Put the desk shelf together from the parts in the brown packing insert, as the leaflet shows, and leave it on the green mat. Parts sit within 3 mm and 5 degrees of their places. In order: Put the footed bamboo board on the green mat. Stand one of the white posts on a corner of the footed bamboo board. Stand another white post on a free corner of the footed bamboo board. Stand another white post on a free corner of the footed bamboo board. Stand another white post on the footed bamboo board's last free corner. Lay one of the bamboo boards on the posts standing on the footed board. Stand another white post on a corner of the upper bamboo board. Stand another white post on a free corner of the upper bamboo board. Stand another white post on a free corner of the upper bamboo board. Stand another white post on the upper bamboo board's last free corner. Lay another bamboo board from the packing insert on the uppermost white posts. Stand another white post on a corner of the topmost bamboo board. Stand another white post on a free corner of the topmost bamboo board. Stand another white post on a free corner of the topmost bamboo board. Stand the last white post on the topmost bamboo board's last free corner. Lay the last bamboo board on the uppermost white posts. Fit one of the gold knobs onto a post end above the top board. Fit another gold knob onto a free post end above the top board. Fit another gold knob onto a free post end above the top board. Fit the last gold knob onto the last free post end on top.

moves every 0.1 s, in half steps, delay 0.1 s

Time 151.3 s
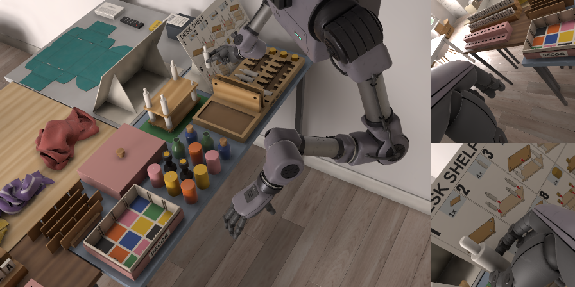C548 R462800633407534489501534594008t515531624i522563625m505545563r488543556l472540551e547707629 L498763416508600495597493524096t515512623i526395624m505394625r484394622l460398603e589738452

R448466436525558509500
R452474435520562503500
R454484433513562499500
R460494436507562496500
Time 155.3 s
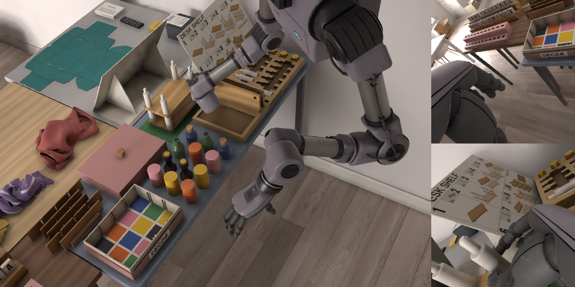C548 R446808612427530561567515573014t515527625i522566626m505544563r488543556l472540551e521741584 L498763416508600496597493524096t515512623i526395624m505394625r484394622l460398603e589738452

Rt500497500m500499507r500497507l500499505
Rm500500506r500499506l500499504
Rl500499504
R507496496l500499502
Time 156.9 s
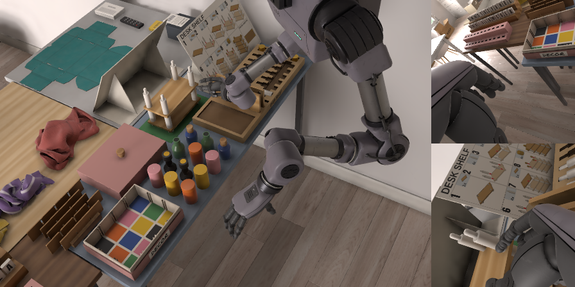C548 R456801594403514519523536590021t515521625i523571626m505543574r489540566l473537559e553734583 L498763416508600496597493524096t515512623i526395624m505394625r484394622l460398603e589738452

hold
Ri500501501m500500501
Rt500493501i501510502m500501511
Rt500481502i502519502m500515535
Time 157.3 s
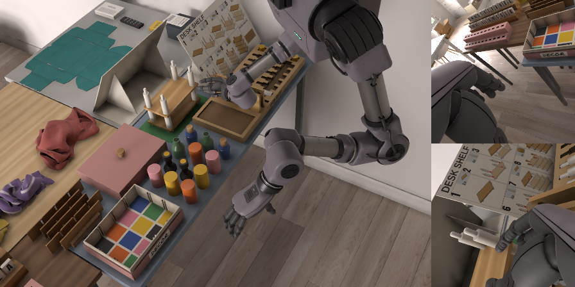C548 R457801594403514518522537590022t515521625i523573626m505543575r489540566l473537559e553734583 L498763416508600496597493524096t515512623i526395624m505394625r484394622l460398603e589738452

Rt500472499i503527499m500537546
Rt500475497i502523497m500557536
Ri501514497m500546516
Rm500528501
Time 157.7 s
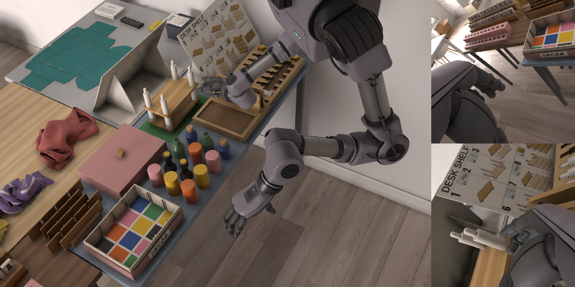C548 R456801594403514518522536590089t515492624i526602626m505589626r489540566l473537559e553734583 L498763416508600496597493524096t515512623i526395624m505394625r484394622l460398603e589738452

hold
Rm500504499
hold
hold
R504500496497490503500t500503501i499493501m500495500
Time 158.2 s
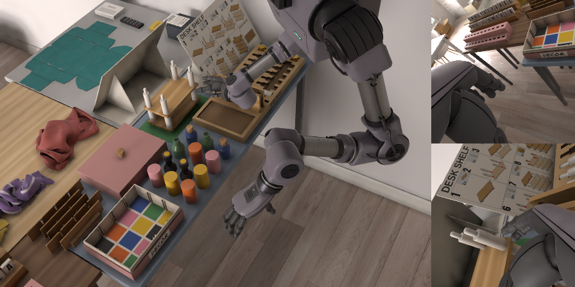C548 R456801594403514518522536590096t515488623i526606624m505606625r489540566l473537559e553734583 L498763416508600496597493524096t515512623i526395624m505394625r484394622l460398603e589738452

R510500490493478507500t500506501i499490501m500492500
R517500484486464511500t500509501i499488501m500490500
R522498477478450512500t500510500i499490500m500490500
R522498477474446508500t500510500i499490500m500489500
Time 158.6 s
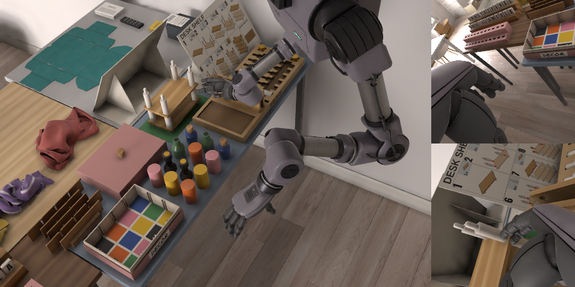C548 R458801591400510502506543590087t515495624i525595625m505599625r489540566l473537559e558731586 L498763416508600496597493524096t515512623i526395624m505394625r484394622l460398603e589738452

R522498477472444502500t500510500i499490500m500489500
R519496479470442495500t500511500i499490500m500489500
R517498484472446491500t500511500i499489500m500489500
R512498489478458488500t500511500i499489500m500489500
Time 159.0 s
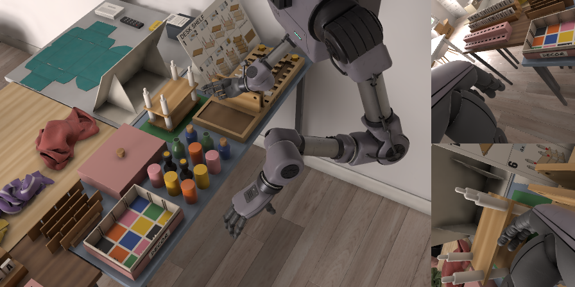C548 R463800584408503460470560574061t515508624i524582626m505585625r489540566l473537559e565723596 L498763416508600496597493524096t515512623i526395624m505394625r484394622l460398603e589738452

R509500492485474487500t500510500i499489500m500489500
R503498494489480488500t500510500i499489500m500489500
R503498494490480490500t500510500i499494500m500489500
R502498496490480487500t500510500i500495500m500495500e503496509
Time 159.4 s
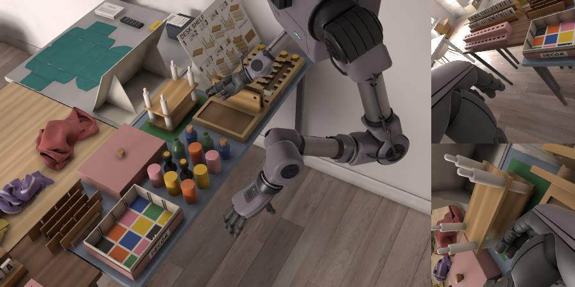C548 R465800581421504439460572556034t515520624i522568626m505570625r489540566l473537559e565719604 L498763416508600496597493524096t515512623i526395624m505394625r484394622l460398603e589738452

R504496493488474473500t500504500m500496500
R507492490489468459500t500504500
R511488498494472456500t500504499i500497499m500497499r500500499
R514490503503480456500t500501500i500500499m500499500
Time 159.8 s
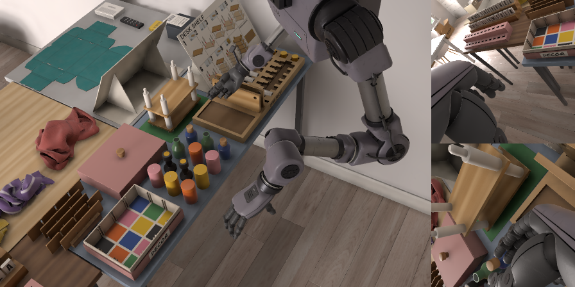C548 R467800579436512424466584542020t515529625i522563626m505563625r489540566l473537559e563714612 L498763416508600496597493524096t515512623i526395624m505394625r484394622l460398603e589737452

R517490506511486456500t500501500i500501500
R521484513518492452500
R528480521528498449500r500500501
R536476529538504450500
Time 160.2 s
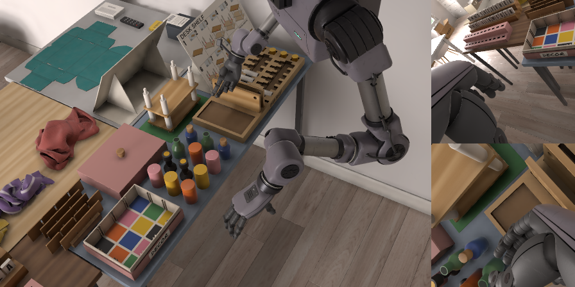C548 R471798580451533419487589544017t515531624i522563625m505562625r489540566l473537559e558706623 L498763416508600496597493524096t515512623i526395624m505394625r484394622l460398603e589737452

R539476535544510456500
R543480542548514463500
R545484548551518466500
R545492551549518468500
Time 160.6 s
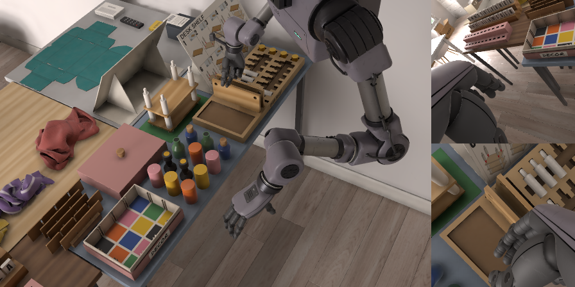C548 R481794589467574441523567571017t515531624i522563625m505562625r489540566l473537559e556702628 L498763416508600496597493524096t515512623i526395624m505394625r484394622l460398603e589737452

R541500555551518466500
R538514555549520465500
R534530545543518467500
R522544526528512477500
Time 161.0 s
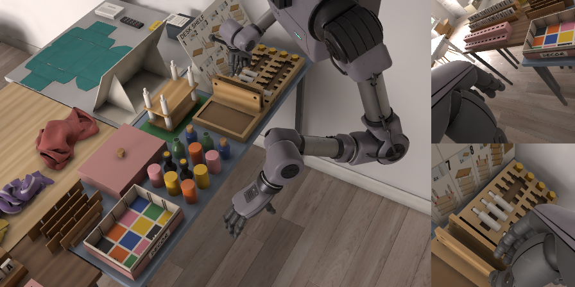C548 R490795603483596477546529584017t515531624i522563625m505562625r489540566l473537559e559712618 L498763416508600496597493524096t515512623i526395624m505394625r484394622l460398603e589737452

R511554512515506486500
R504550504
R504538499
R501518499
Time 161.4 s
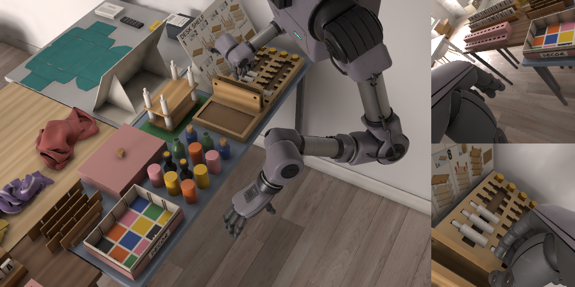C548 R494805608494599491553511584017t515531624i522563625m505562625r489540566l473537559e557722606 L498763416508600495597493524096t515512623i526395624m505394625r484394622l460398603e589737452

hold
hold
hold
R501502499
R501506501497500500500
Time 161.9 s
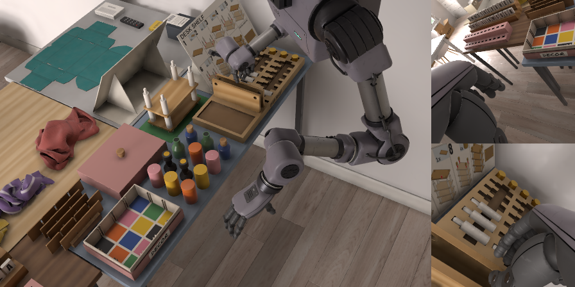C548 R494807607493599491553511584017t515531624i522563625m505562625r489540566l473537559e557723605 L498763416508600496597493524096t515512623i526395624m505394625r484394622l460398603e589737452

R501508501
R500510503497500500500
R500510500
R500510500
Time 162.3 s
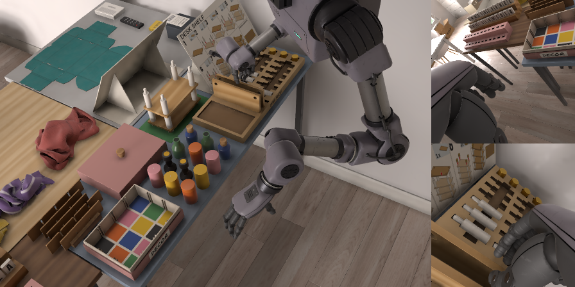C548 R494809607493599489553513584017t515531624i522563625m505562625r489540566l473537559e556723605 L498763416508600496597493524096t515512623i526395624m505394625r484394622l460398603e589737452

R500510500
R500510500
R500510500
R499510499
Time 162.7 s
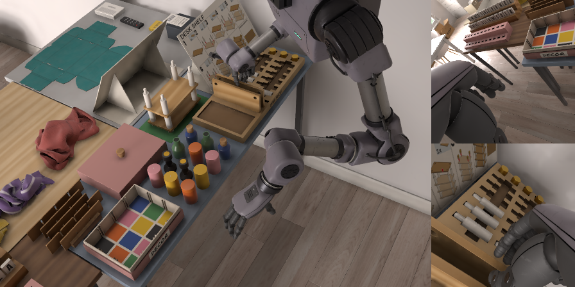C548 R494811608494599489553513584017t515531624i522563625m505562625r489540566l473537559e556724604 L498763416508600496597493524096t515512623i526395624m505394625r484394622l460398603e589737452

R499510499
R500510500
R501510501
R500510500
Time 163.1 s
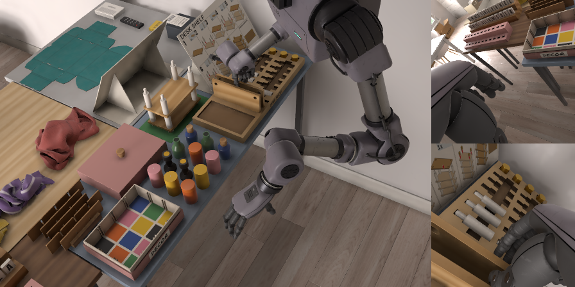C548 R494813607494599489553513584017t515531624i522563625m505562625r489540566l473537559e555725603 L498763416508600496597493524096t515512623i526395624m505394625r484394622l460398603e589737452

R500510500
R500510500
R500510500
hold
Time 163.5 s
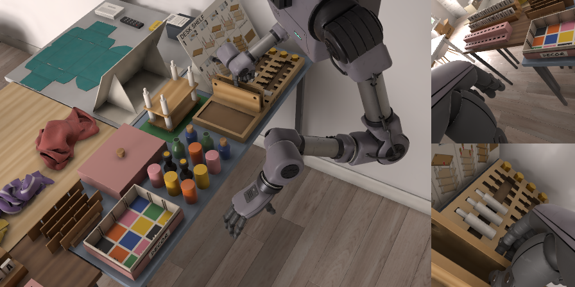C548 R494815608494599489553513584017t515531624i522563625m505562625r489540566l473537559e555726602 L498763416508600496597493524096t515512623i526395624m505394625r484394622l460398603e589737452

hold
Ri500499500
R500500500t500504500i500496500m500496500
Rt500505500i499495500m500495500
Rt500505500i499494500m500495500
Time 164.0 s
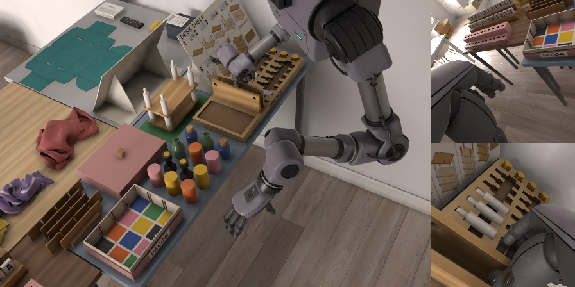C548 R494816607494599489553513584017t515531624i522563625m505562625r489540566l473537559e555726602 L498763416508600496597493524096t515512623i526395624m505394625r484394622l460398603e589737452

Rt500505500i499494500m500495500
Rt500499500i499494500m500499500
Rt501509497i500496498m500496498r500500499
Rt503523490i499491495m500491494r500500497l500500498
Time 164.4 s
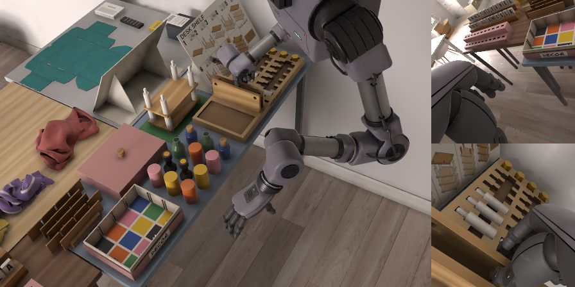C548 R494816608494599489553513584008t515534625i521557626m505557626r489540566l473537559e555726602 L498763416508600496597493524096t515512623i526395624m505394625r484394622l460398603e589737452

Rt504535483i499485492m500486491
Ri499483492m500485491r500500497l500500497
Rm500484492r500500497
R500488500t505532484r500500497l500500498
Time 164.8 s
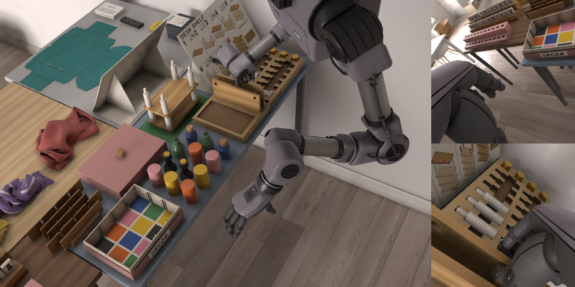C548 R494816608494599489553513584004t514537624i521557625m505557624r489540563l473537557e555726602 L498763416508600496597493524096t515512623i526395624m505394625r484394622l460398603e589737452

R500474500r500500497l500500498
R500462500r500500497l500500498
R500454500
R500446503r500501498l500501498
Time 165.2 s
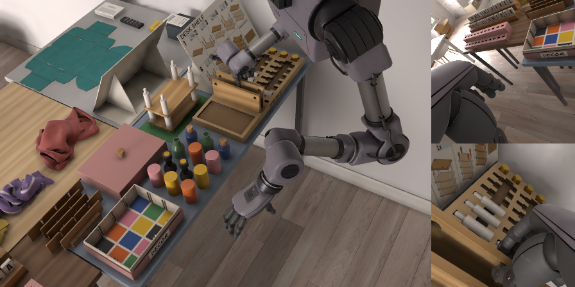C548 R494811607493599489553513584004t514537624i521557625m505557625r489540559l473537554e556724604 L498763416508600496597493524096t515512623i526395624m505394625r484394622l460398603e589737452

R501434507499496501500
R502416511498492504500
R502398511498488507500r500501499l500501499
R488408490487484510500
